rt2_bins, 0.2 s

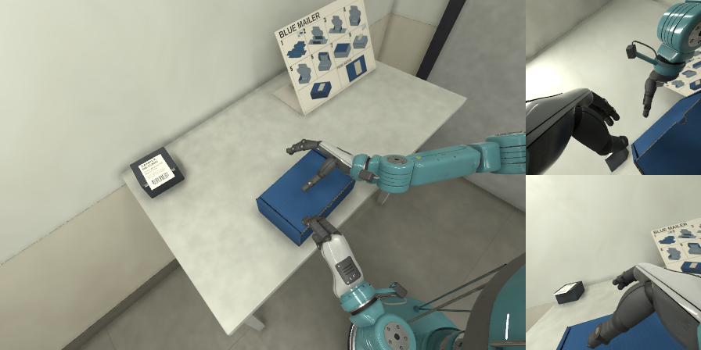R 601 -12 138, 55 69 -47, 83 -51 23, 95, tips 15 -9 124, 21 102 126, 4 102 125. L 468 101 141, 81 -26 -53, -50 16 -85, 32, tips 15 -23 124, 21 -70 125, 4 -70 126. Base. Camera 366 300 675, 45 -36 -82, -73 -68 -10

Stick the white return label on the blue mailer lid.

0 128 128 128 128 128 128 1 128 128 128 128 128 128 128 128 128 128 128 128 128 128 128 171 128 128 128 128 128 128 128 128 128 128 129 128
